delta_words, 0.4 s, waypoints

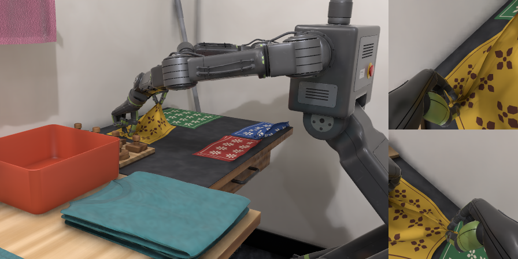R -131 340 1609, -1 100 -1, -91 0 41, 0, tips 16 38 123, 19 53 125, 7 45 63, -10 43 56, -22 42 51. L -232 428 1448, 0 100 1, 79 1 -61, 0, tips 15 -35 122, 17 -55 122, 6 -44 69, -9 -40 62, -21 -39 56. Base. Camera 1201, 1 27 96, 100 -2 0

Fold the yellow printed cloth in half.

R right 0 tipaway 0 open 1t500513495i501486494m500500501r500500500l500500500 L right 2 down 3 near 1t500498501i499500501m500500496r500500497l500500497 B500500500
